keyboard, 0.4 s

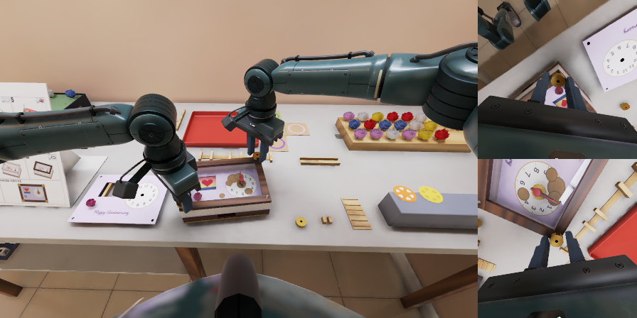R 49 378 412, 0 100 1, -73 -1 69, 30. L -124 377 258, 1 100 0, -69 0 72, 30. Base. Head 0 44. Camera 458, 0 69 72, 100 0 0

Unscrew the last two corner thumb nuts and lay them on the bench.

R> x30 L> x30
